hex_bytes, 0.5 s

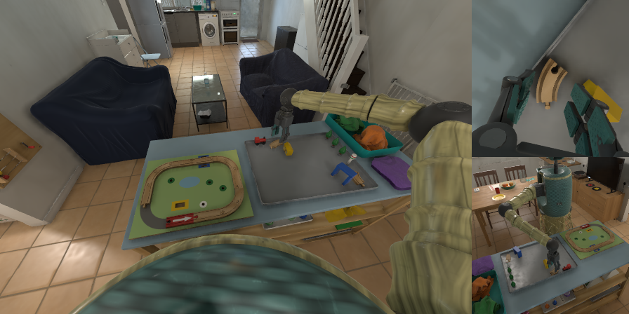R 251 590 712, -1 100 0, 54 0 -84, 56. Base. Camera 662, 0 74 68, 100 0 0

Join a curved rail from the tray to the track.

8067FE8B77FB8137FD7F2800800800
